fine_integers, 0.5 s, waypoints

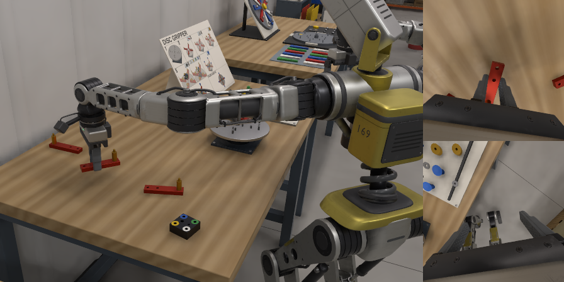R 378 -189 162, 0 0 -100, 0 -100 0, 110. L 256 694 51, 0 0 -100, 100 9 0, 24. Base. Camera -810 827 662, 81 -36 -45, -38 -92 5
37832,-18895,16182,-31416,5,7,11000,25564,69426,5135,-21190,-23186,3,2372,0,0,0

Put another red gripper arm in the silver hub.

37820,-18905,16184,-31411,4,2,11000,26926,51718,8382,-24300,-19882,22,0,-1,1,1
